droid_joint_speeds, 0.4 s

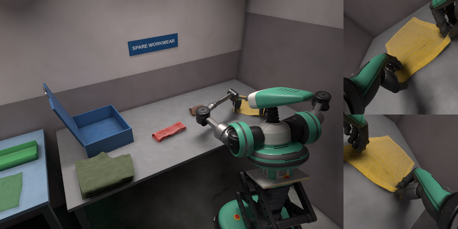R joints 130 57 -103 132 -122 96 -77, 520 -197 31, 9 -5 -99, 86 -51 10, 0, tips 16 38 125, 22 51 126, 5 51 125, -13 47 122, -27 48 109. L joints 111 26 -85 90 76 -58 22, 624 -50 29, 4 -3 -100, -70 71 -5, 44, tips 15 -17 124, 21 -76 126, 4 -76 125, -12 -77 122, -28 -79 109. Torso joints 90. Base. Camera -775 738 1003, 82 -15 -55, -21 -98 -4

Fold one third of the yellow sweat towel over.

[0.00, 0.00, 0.00, 0.00, 0.00, 0.00, 0.00, 1.00, 0.000, 0.000, 0.000, 0.000, 0.000, 0.000, 0.000, 0.000, 0.000, 0.000, 0.000, 0.000, 0.000, 0.000, 0.000, -0.03, 0.00, -0.01, 0.00, -0.01, 0.02, -0.02, 0.54, 0.000, 0.000, 0.000, 0.000, 0.000, 0.000, 0.000, 0.000, 0.000, 0.000, 0.000, 0.000, 0.000, 0.000, 0.000, 0.000, 0.000, 0.000, 0.000]
